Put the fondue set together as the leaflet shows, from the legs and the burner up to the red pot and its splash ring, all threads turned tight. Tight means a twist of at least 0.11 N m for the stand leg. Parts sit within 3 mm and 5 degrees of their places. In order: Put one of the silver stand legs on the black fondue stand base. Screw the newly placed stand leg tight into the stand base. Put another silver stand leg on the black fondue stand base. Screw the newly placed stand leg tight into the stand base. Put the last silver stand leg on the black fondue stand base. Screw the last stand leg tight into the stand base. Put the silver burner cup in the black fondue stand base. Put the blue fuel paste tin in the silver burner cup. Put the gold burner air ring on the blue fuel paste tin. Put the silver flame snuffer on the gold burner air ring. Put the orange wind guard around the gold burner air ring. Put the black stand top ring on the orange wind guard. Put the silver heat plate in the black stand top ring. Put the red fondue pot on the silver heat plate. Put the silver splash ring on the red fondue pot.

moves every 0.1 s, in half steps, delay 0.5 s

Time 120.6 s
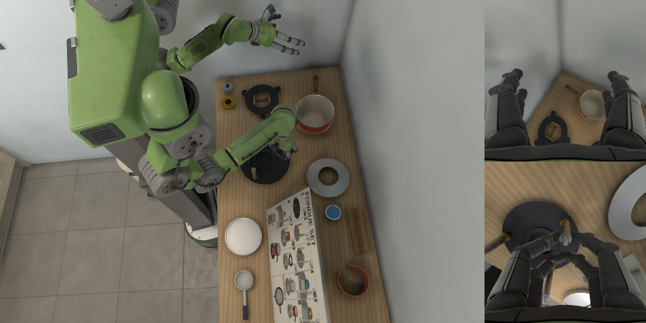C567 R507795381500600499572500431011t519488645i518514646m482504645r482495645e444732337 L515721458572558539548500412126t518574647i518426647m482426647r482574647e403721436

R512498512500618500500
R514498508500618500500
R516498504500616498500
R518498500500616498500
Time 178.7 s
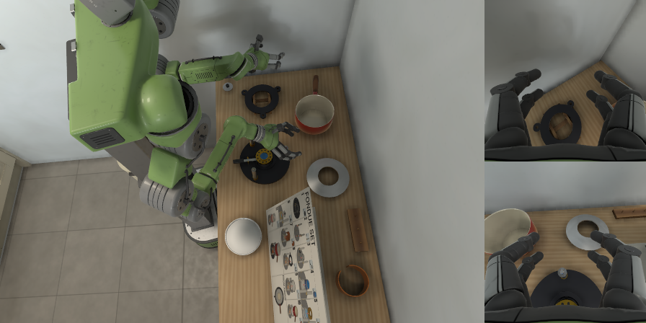C567 R521779382581559499498500400078t518453646i518547647m482546647r482453647e434733316 L497762472540560569587500450080t518551647i518456647m482456647r482544647e396729437

R510432444500512498500 L406566506496466500500t500488500
R504450456500510498500 L410562504498470500500t500496499i500508498m500508498r500492498
R502466470 L418556504498472502500t500488496i500520493m500520493r500480493
R502482486498504500500 L438542504498478502500t500496499i500503499m500503499r500497499
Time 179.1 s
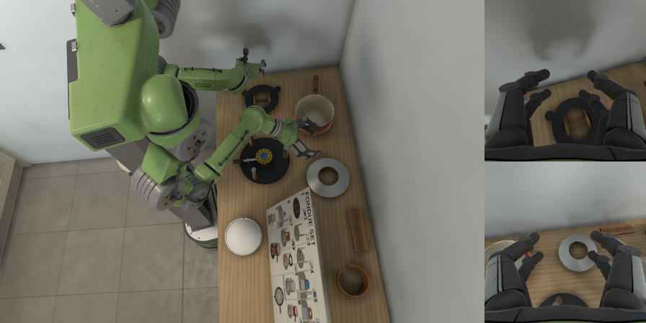C567 R536763374581558491489500401078t518453646i518547647m482546647r482453647e433731323 L479780476519561577597499477054t518540647i518470647m482470647r482530647e392730439

L458528502498486500500t500490498i500508498m500508498r500492498
R500500500 L480514500t500503502i500489504m500489504r500511504
L494504500500498502500
Li500491502m500491502r500509502
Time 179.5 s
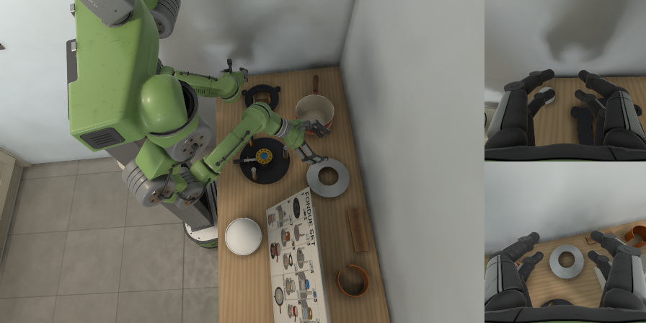C567 R539749362580558484480500402078t518453646i518547647m482546647r482453647e430729325 L458795477499562578600499502035t518527647i518476647m482476647r482524647e387730440

hold
hold
hold
L502500500
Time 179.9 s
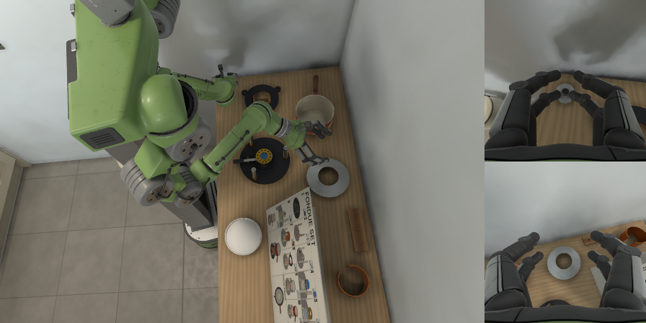C567 R539746360580558482479500402078t518453646i518547647m482546647r482453647e430728325 L448802478490563577599499513019t518519645i518485644m482485644r482515644e385730440

L504500500
hold
hold
hold
L498514510
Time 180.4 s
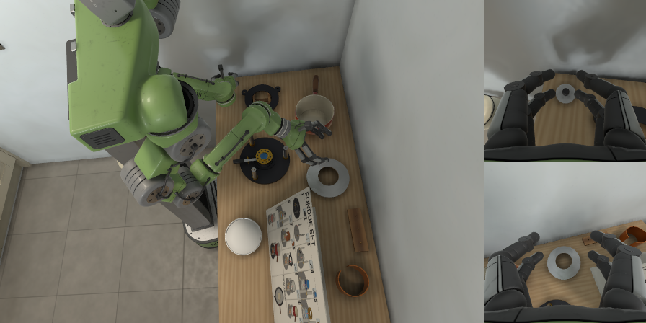C567 R539746360580558482479500402078t518453646i518547647m482546647r482453647e430728325 L448802478490563577599500513032t518524647i518476646m482476646r482524646e385730439

L496528522
L498532520
L498532512500500498500t500497500i500503500m500503500r500498500
L500530506t500495498i500507498m500507498r500493498
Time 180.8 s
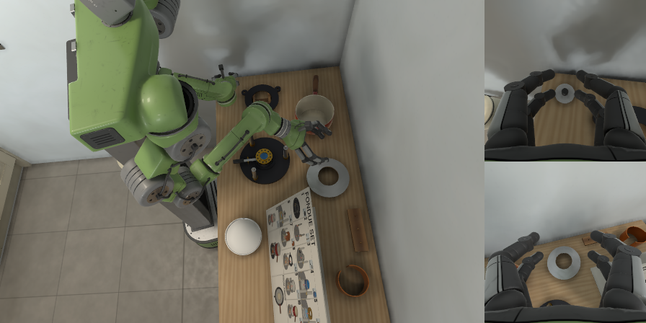C567 R539746360580558482479500402078t518453646i518547647m482546647r482453647e430728325 L448802478490563577599500513032t518524647i518476646m482476646r482524646e386730439

L500526502t500498500i500502500m500502500r500498500
L500514498t500495499i500507498m500507498r500493498
Lt500490497i500514495m500514495r500486495
L500500500t500501501i500498501m500498501r500502501
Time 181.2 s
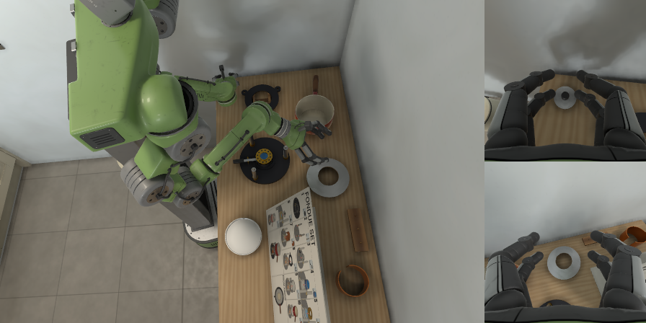C567 R539746360580558482479500402078t518453646i518547647m482546647r482453647e430728325 L448807481489563577599500513032t518524647i518476646m482476646r482524646e386732435

Lt500502501i500497502m500495502r500505502
Lt500500502i500498503
Lm500498501r500502501
Lt500496501i500504501
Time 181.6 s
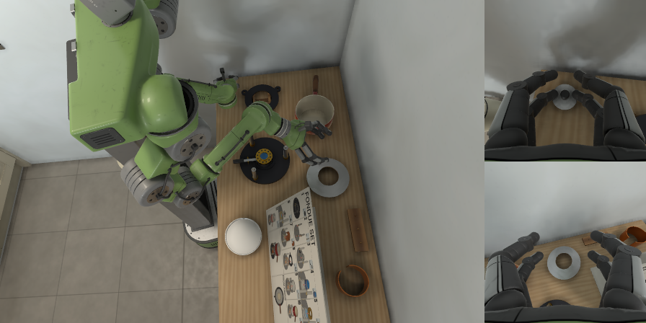C567 R539746360580558482479500402078t518453646i518547647m482546647r482453647e430728325 L448812482490563577599500513021t518519646i518482645m482482645r482518645e388734435

Lt500496500i500504500
Lt500495500i500505500
Lt500495500i500505500
Lt500495500i500505500
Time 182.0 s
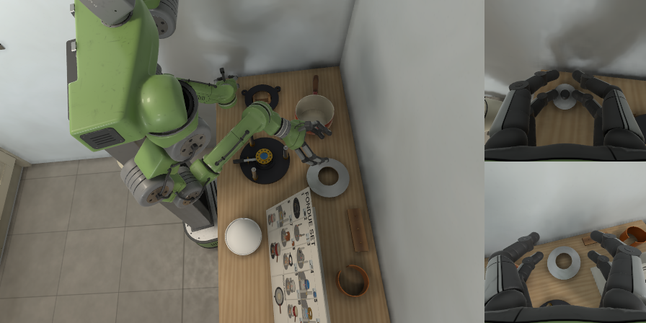C567 R539746360580558482479500402078t518453646i518547647m482546647r482453647e430728325 L448812482490563577599500513017t518517646i518484646m482481646r482520646e388734434

Lt500495500i500505500
Lt500495500i500505500
Lt500493496i500511495m500512496r500488496
Lt500498499i500503499m500502500r500498500
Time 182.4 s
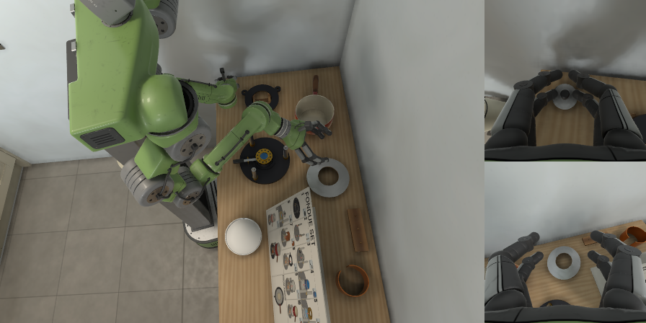C567 R539746360580558482479500402078t518453646i518547647m482546647r482453647e430728325 L448812482490563577599500513007t518511647i518489647m482480647r482520647e388734434

Lt500498500m500503501r500497501
Lt500497499i500505498m500502500r500499500
Lt500496498i500507497r500496499
Lt500495498i500508497m500504498
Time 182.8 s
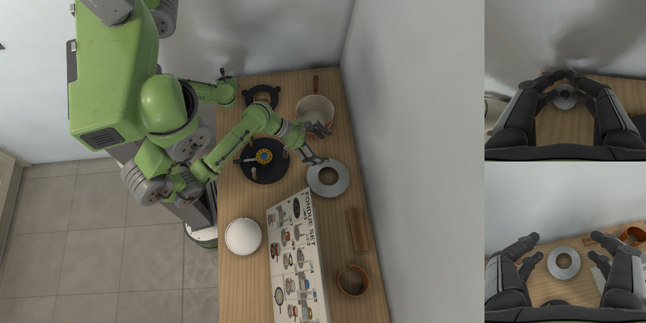C567 R539746360580558482479500402078t518453646i518547647m482546647r482453647e430728325 L448812482490563577599500513000t518506647i518493647m482480646r482520646e388734434

Lm500503499r500497499
Lt500496498
Lt500496498i500507497
Li500506497
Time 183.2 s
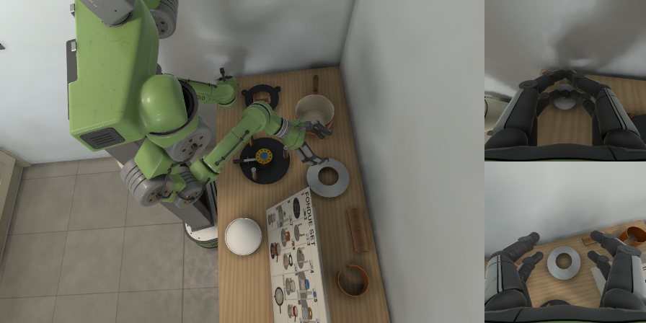C567 R539746360580558482479500402078t518453646i518547647m482546647r482453647e430728325 L448812482490563577599500513000t518506647i518493647m482485646r482515646e388734434

Lt500496498
L500496498
L502478496t500497498
L508458490500506502500
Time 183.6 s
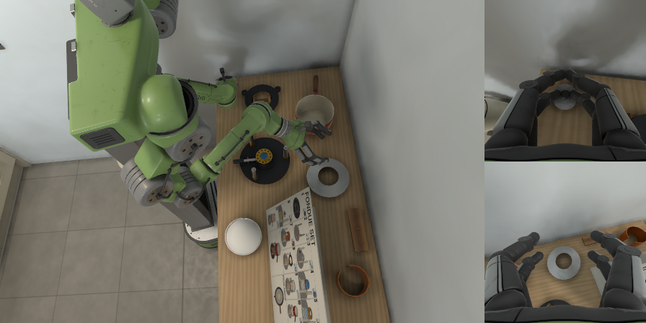C567 R539746360580558482479500402078t518453646i518547647m482546647r482453647e430728325 L448812482490563577599500513000t518506647i518494647m482486646r482515646e388734434

L524458466500520502500i500505498
L544466440500536500500
L558472424500546500500
L562476418500550500500
L564476416500552500500
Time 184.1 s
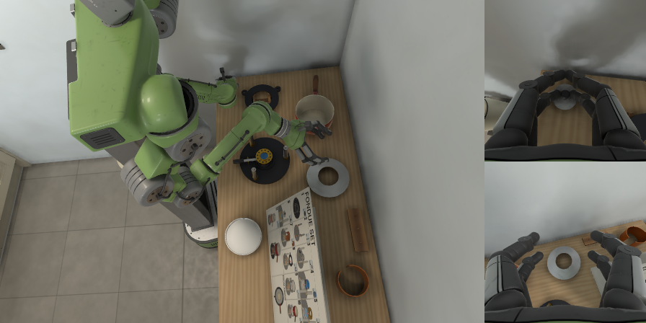C567 R539746360580558482479500402078t518453646i518547647m482546647r482453647e430728325 L448810482490563577599499513000t518506646i518494647m482486646r482515646e387733435

L564476414500552500500t500497499
L562472412500552500500
L558470412500554500500
L554468412498554500500t500497498i500504498
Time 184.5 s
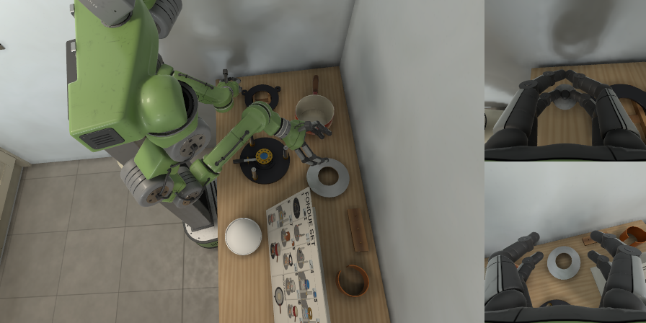C567 R539746360580557482479500402078t518453646i518547647m482546647r482453647e430728325 L457802470508563577599500490000t518506646i518494647m482486646r482515646e388730449

L552466412498554500500
L550464412500554500500
L546462410500554500500
L544460408500554500500
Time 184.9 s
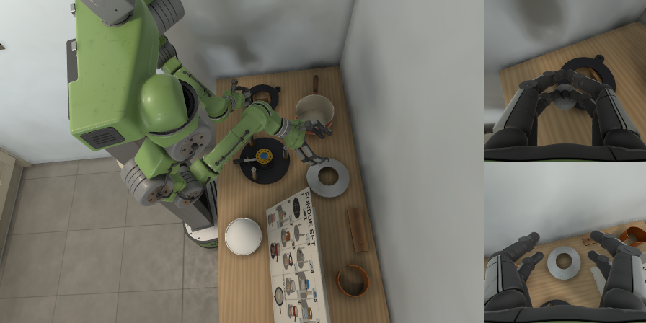C567 R539746361580558482479500402078t518453646i518547647m482546647r482453647e430728325 L471797452537563569588500453000t518507646i518494647m482486646r482515646e398730460

Re500498500 L540462408498556500500e502506504
L532472406498558500500t500498499
L526484404500560500500
L514504404500560500500
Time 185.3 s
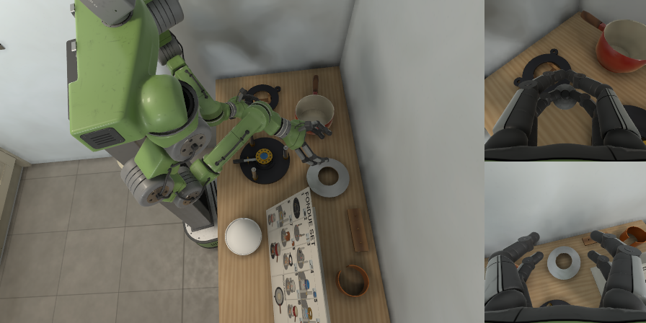C567 R539746360580558482479500402078t518453646i518547647m482546647r482453647e430728325 L483789432560563549563500422000t518507646i518494646m482486646r482515646e404730463

L504526406498558500500
L490546414498552500500
L480558430498544500500
L480550448498534500500
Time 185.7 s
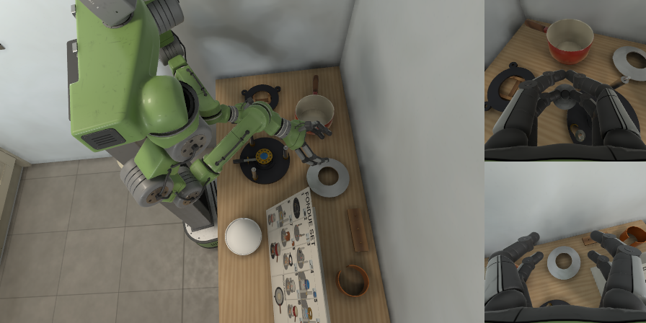C567 R539747360580558482479500402078t518453646i518547647m482546647r482453647e430728325 L492782411575563521526501404000t518507646i518494646m482486646r482515646e405731463

L484538466498522500500
L492522484498512500500
hold
hold
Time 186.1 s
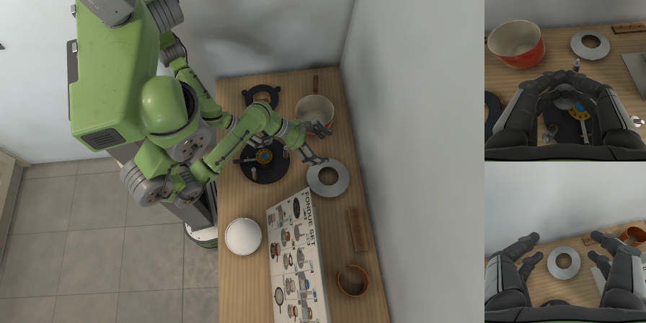C567 R539746360580558482479500402078t518453646i518547647m482546647r482453647e430728325 L494787391577563489485501401000t518507646i518494646m482486646r482515646e407733462

hold
hold
L498500500
L498504500
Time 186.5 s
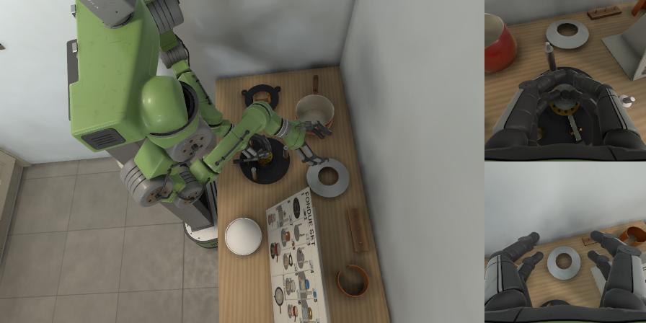C567 R539746360580558482479500402078t518453646i518547647m482546647r482453647e430728325 L490795382574563476468501405000t518507646i518494646m482486646r482515646e408735462

L500508500
L500510500
L500510502
L500512500
L500512500
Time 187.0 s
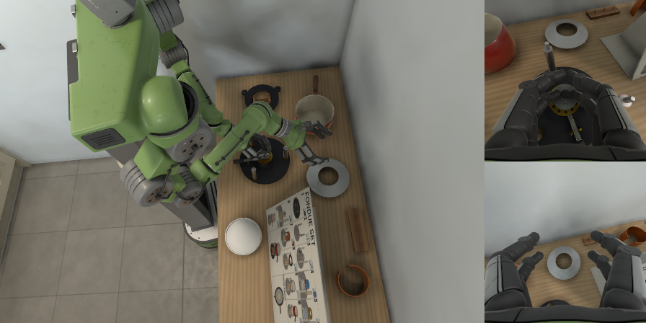C567 R539746360580558482479500402078t518453646i518547647m482546647r482453647e430728325 L490795382574563475468500405000t518507646i518494646m482486646r482515646e407735462

L500510500
L500508500
hold
hold
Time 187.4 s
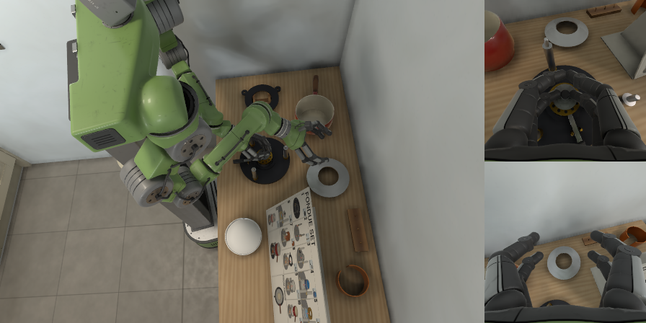C567 R539746360580558482479500402078t518453646i518547647m482546647r482453647e430728325 L490797382574563475468500405000t518507646i518494646m482486646r482515646e407735461

L498500500
hold
Lt500499499i500502499
Lt500505500i500495500m500499500r500501500
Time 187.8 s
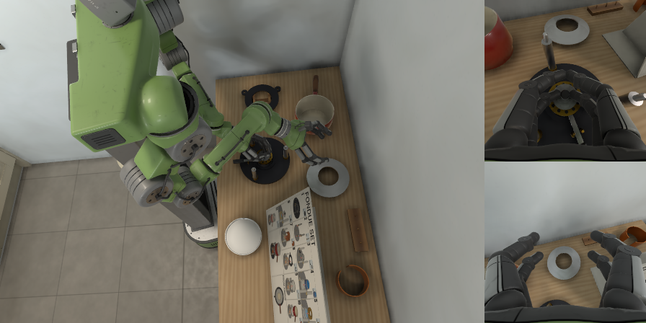C567 R539746360580558482479500402078t518453646i518547647m482546647r482453647e430728325 L491800382574563475468500405000t518507646i518494646m482486646r482515646e408736461

Lt500513501i500486501m500495501r500504501
Lt500516501i500483501m500494501r500506501
L500500500t500511501
Lt500504500i500494500m500496501
Lm500497500r500503500
hold
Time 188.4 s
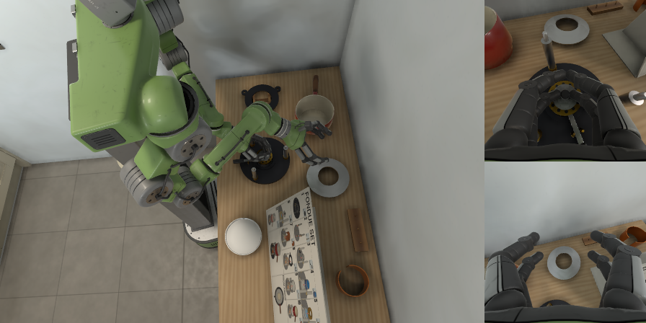C567 R539746360580558482479500402078t518453646i518547647m482546647r482453647e430728325 L490800382574563475468500405000t518508646i518493646m482485646r482515646e408736461

Lt500499500i500501500m500498500
hold
hold
L500476500
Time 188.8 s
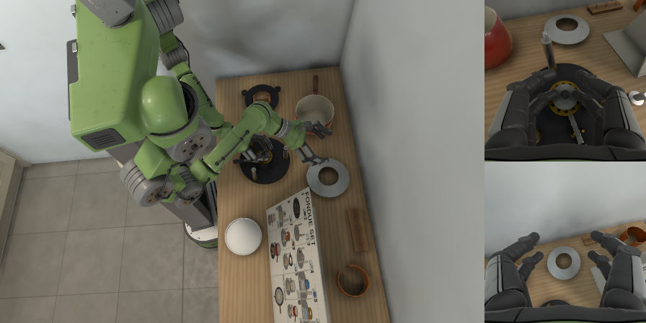C567 R539746360580558482479500402078t518453646i518547647m482546647r482453647e430728325 L490800382574563475468500405030t518523647i518478647m482480647r482520647e408736461

L504450500500498500500t500499500i500501500
L516426500500492500500m500501500r500499500
L528410502500486500500
L538396504500480498500
L542386506500478498500
L542384514500480498500
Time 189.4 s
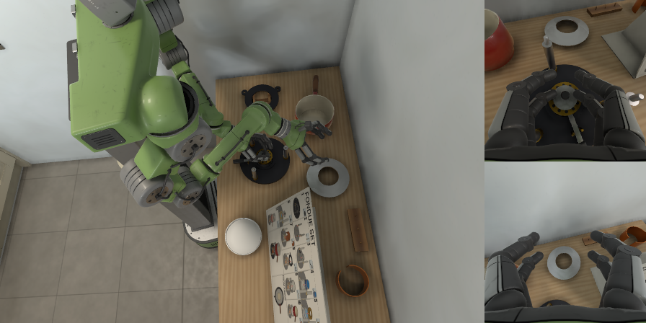C567 R539746360580558482479500402078t518453646i518547647m482546647r482453647e430728325 L491796382574563475468500405028t518522647i518478647m482478647r482522646e407735461

L540386524500482498500
L534390540500484496500
L528394556500486498500
L522400568500490498500
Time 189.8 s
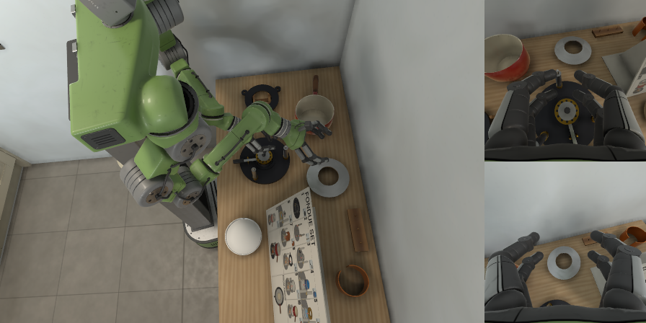C567 R539746360580558482479500402078t518453646i518547647m482546647r482453647e430728325 L497776383576562483479500402026t518521647i518479647m482479646r482521646e407733459

L518406578502492498500
L518416588502492498500
L520426596500488498500
L522446602500480498500
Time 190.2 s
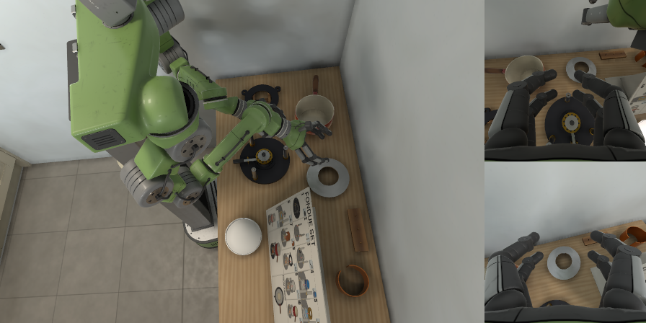C567 R539746360580558482479500402078t518453646i518547647m482546647r482453647e430728325 L505752390579561492491500400026t518521647i518479647m482479646r482521646e408730453

L526468606502472496500
L530498604502464496500
L530520594502462496500
L524526572502468496500
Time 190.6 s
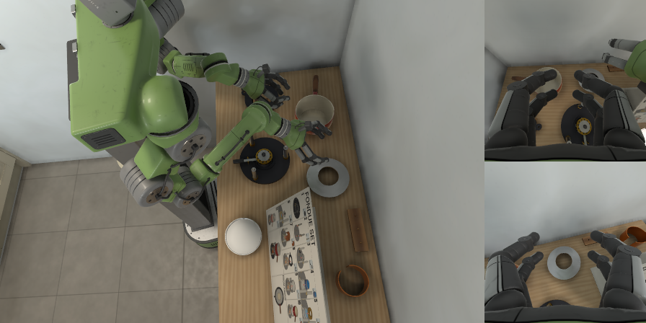C567 R539746360580558482479500402078t518453646i518547647m482546647r482453647e430728325 L510732408579561497497500400026t518521647i518479647m482479646r482521646e402726449

R504500500500502500500t500498500i500503500m500503500r500497500 L518522548502476496500
R516502498502512504500t500492500i500508500m500509500r500492500 L510514522
R534502496502526508500t500487500i500513500m500514500r500486500
R554504494504540514500t500484500i500517500m500517500r500483500 L498502500500498500500
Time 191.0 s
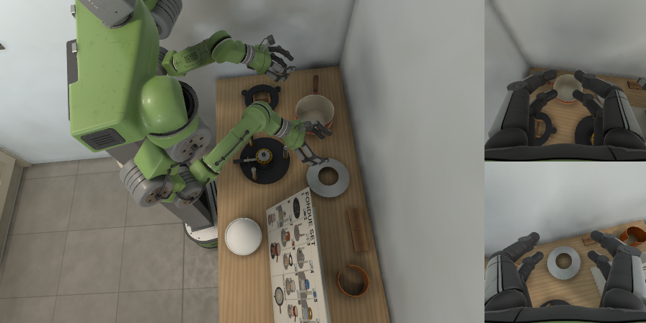C567 R539746360580558482479500402078t518453646i518547647m482546647r482453647e430728325 L516728433579559517521500402026t518521647i518479647m482479646r482521646e400725440

R568506492508550518500i500514500m500513500r500486500 L500500500
R574508484512556520500t500491500
R572510472514558518500
R564516448514556516500t500499500
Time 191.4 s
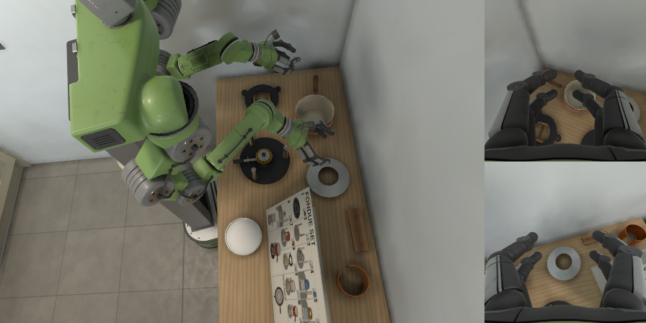C567 R541747360577559478473500404088t518448646i518552647m482552647r482448647e432728327 L518731440578558525531500405026t518521647i518479647m482479646r482521646e401727439

R550522424516552514500
R524526404512538508500t500501500
R500530390508522504500
R486538386506516502500
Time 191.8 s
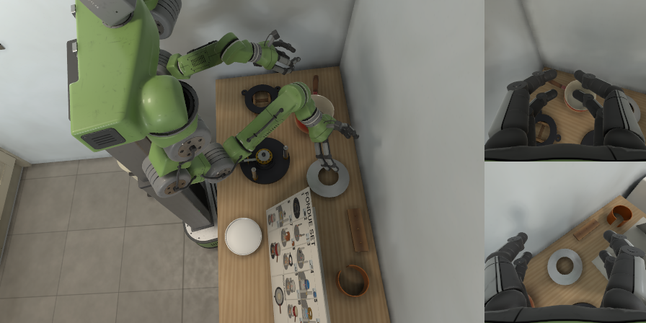C567 R556749356556570456439500421120t518432647i518568647m482567647r482432647e454727343 L518731440577558526532500405026t518521647i518479647m482479646r482521646e401727439

R484542388506516502500
R488546392506520504500
R494550394506522504500
R498552394506524502500
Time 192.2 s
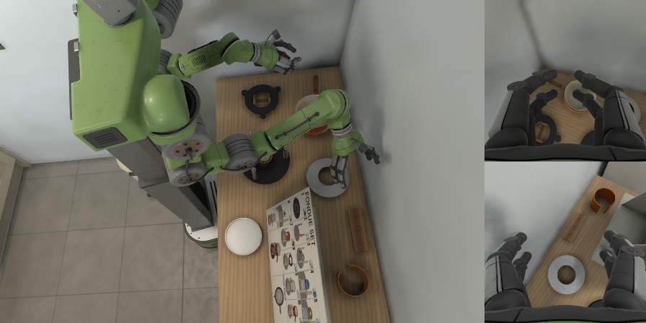C567 R564755339533579448416500446120t518432646i518568647m482567647r482432647e472723348 L519732440577558526532500405026t518521647i518479647m482479646r482521646e401727439

R498554394508524502500
R498556396510526502500
R498556396510526502500
R498556396508528502500
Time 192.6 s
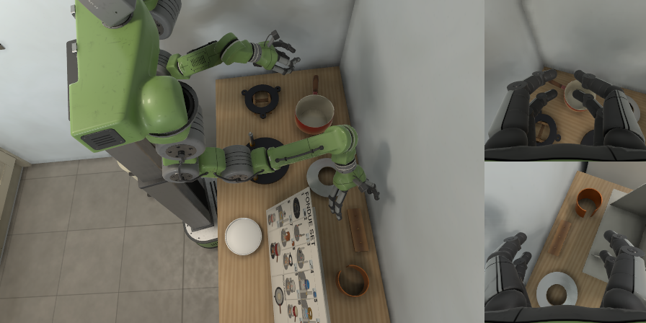C567 R561764315524583449409500458120t518432646i518568647m482567647r482432647e471726341 L518731440577558526532500405026t518521647i518479647m482479646r482521646e401727439

R500556398508528500500
R502554404510526500500
R500548414510524500500
R500536434506518498500
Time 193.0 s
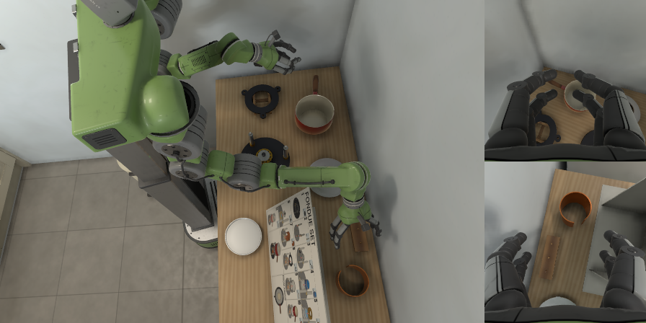C567 R561777292512587451403500476120t518432646i518568647m482567647r482432647e476728334 L519731440577558526532500405026t518521647i518479647m482479646r482521646e401727439

R500522456504512498500
R498508480
hold
hold
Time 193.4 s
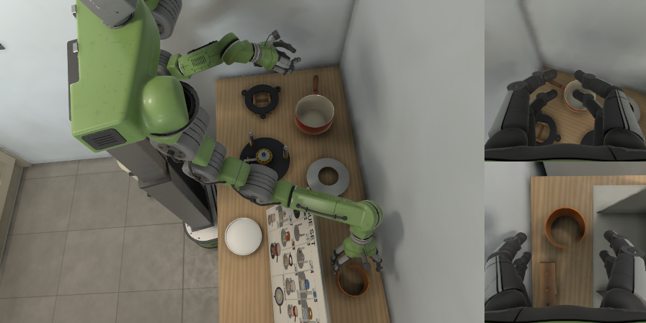C567 R561789270501590457400499497120t518432646i518568647m482567647r482432647e487726324 L519731440577558526532500405026t518521647i518479647m482479646r482521646e401727439

hold
hold
hold
hold
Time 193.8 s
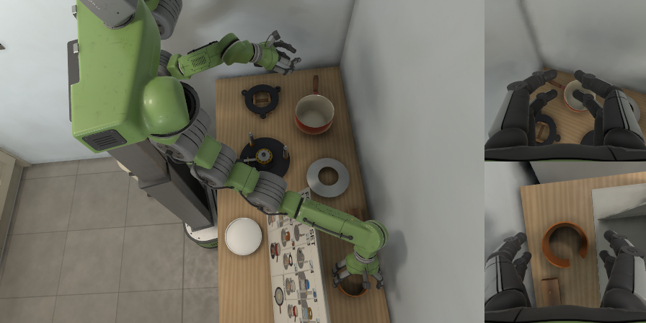C567 R561794262498591460400500505120t518432646i518568647m482567647r482432647e492724318 L519731440577558526532500405026t518521647i518479647m482479646r482521646e401727439

L494498502
hold
L496500502
hold
hold
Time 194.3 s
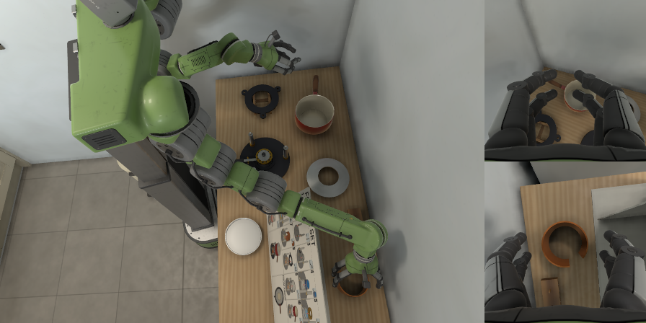C567 R561794262498591459400500504120t518432646i518568647m482567647r482432647e492724318 L519731440577558526532500405026t518521647i518479647m482479646r482521646e401727439

R498514492
R496528482
R496534482
R498532490500502498500t500503500i500498500m500498500r500502500
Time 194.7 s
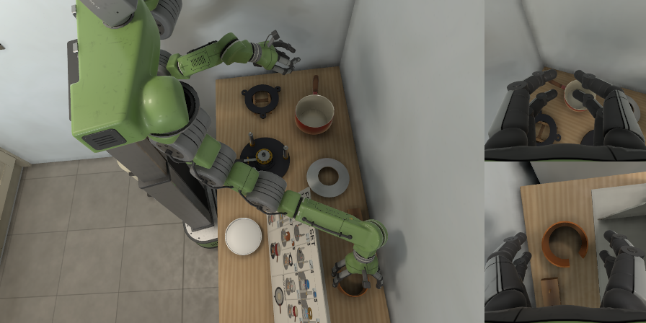C567 R561794262498591459400500504120t518432646i518568647m482567647r482432647e492724318 L518731440577558526532500405026t518521647i518479647m482479646r482521646e401727439

R498532496t500504501i500495501m500495501r500505501
R498526500t500511502i500483503m500483503r500517503
R496514502t500500501i500499500m500498500r500501500
Rt500507501i500489501m500489501r500511501
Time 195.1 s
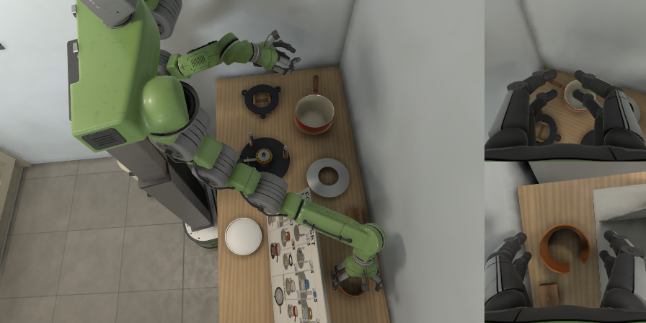C567 R561798259498591459400500505120t518432646i518568647m482567647r482432647e493724317 L518731440577558526532500405026t518521647i518479647m482479646r482521646e401727439

Rt500495499i500507498m500508498r500494498
Rt500498498i500503498m500503498
Rt500502498i500501498m500505498
Rt500506499i500498499m500502499
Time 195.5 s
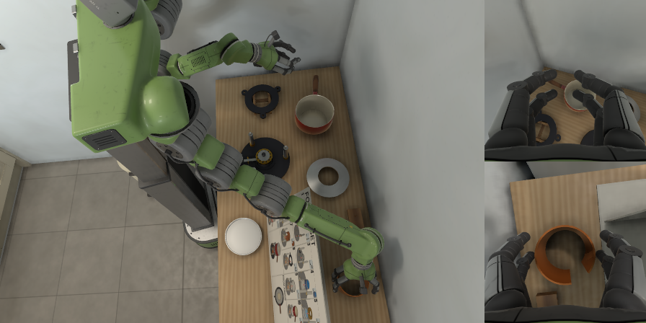C567 R561805258498591459400500505103t518440648i518559649m482558649r482441649e495724315 L518731440577558526532500405026t518521647i518479647m482479646r482521646e401727439

Rt500507500i500496500
Ri500495500
hold
hold
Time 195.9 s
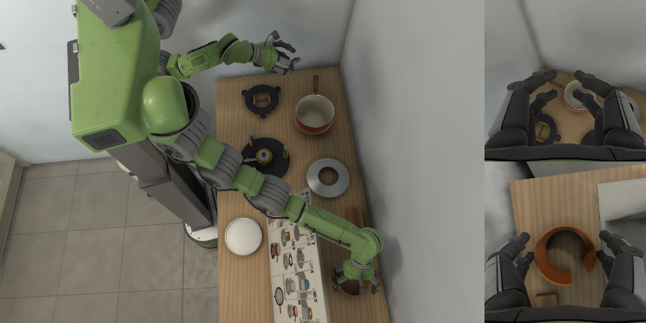C567 R560805258498591459400500505108t518437647i518561647m482561647r482437647e495724315 L518731440577558526532500405026t518521647i518479647m482479646r482521646e401727439

hold
hold
Rt500501500
Rt500500501i500494500m500494501r500506501
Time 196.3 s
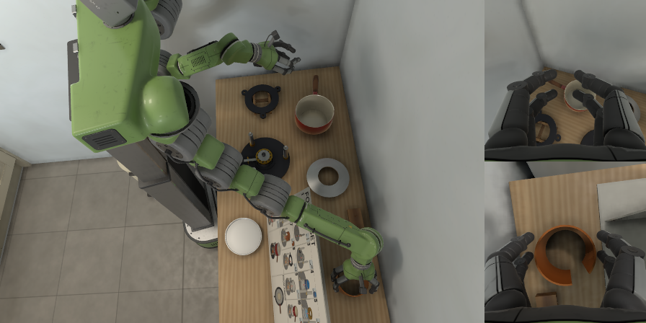C567 R560805258498591459400500505095t518445647i518556647m482563646r482435647e495724315 L518731440577558526532500405026t518521647i518479647m482479646r482521646e401727439

Rt500508501i500482500m500481502r500518502
Rt500501500i500501500m500495500r500504500
Rt500498499i500499500m500501499r500498499
Rt500503500i500489499m500487501r500512501
Rt500514500i500472496m500473500r500528501
Rt500518500i500471495m500468499r500532500
Rt500493499i500519500m500499499r500505499
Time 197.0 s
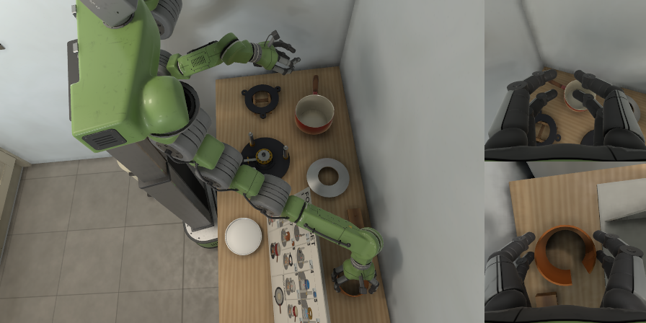C567 R560805258498591459400500505085t518447647i518548647m482557647r482441648e495724315 L518731440577558526532500405026t518521647i518479647m482479646r482521646e401727439

Rt500485499i500524500r500507499
Rt500483499i500527499r500509499
Rt500494500i500510499r500508500
Rt500501500i500499500m500495500r500508500
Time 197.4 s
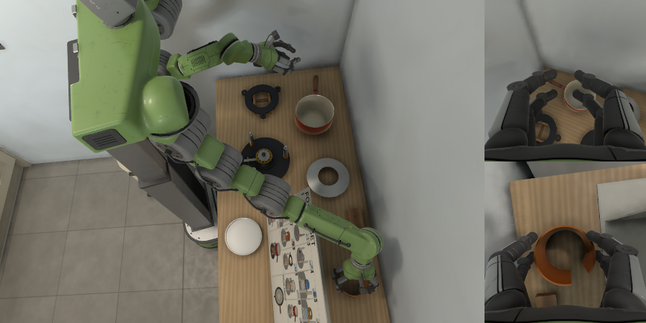C567 R560805258498591459400500505068t518453647i518537646m482555647r482442647e495724315 L518731440577558526532500405026t518521647i518479647m482479646r482521646e401727439

Ri500495500m500493500
R498494502
Rm500491501r500508501
Ri500499500m500490501
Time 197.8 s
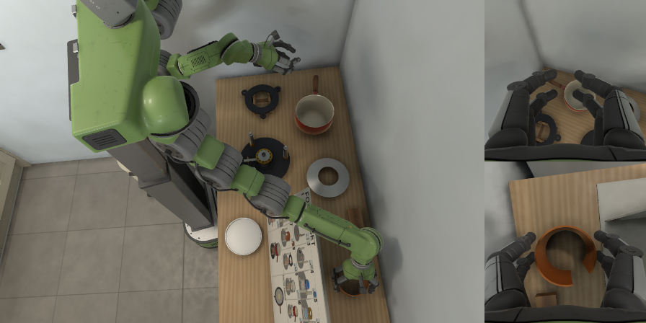C567 R560805258498591459400500505095t518445646i518556647m482558646r482443646e495724315 L518731440577558526532500405026t518521647i518479647m482479646r482521646e401727439

hold
Rm500489501r500509501
Rm500488501r500510501
R496484504500498500500m500488501
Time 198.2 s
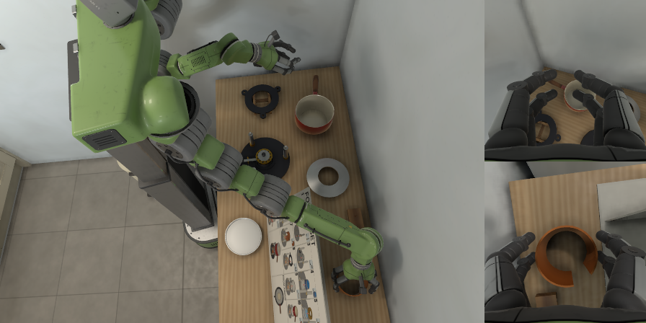C567 R560805258498591459400500505093t518446646i518555646m482559645r482444646e495724315 L518731440577558526532500405026t518521647i518479647m482479646r482521646e401727439

R496462508m500487501r500511501
R498458532500494500500m500486502
R498472570500490500500r500512502
R496486600500488500500m500486502r500513502
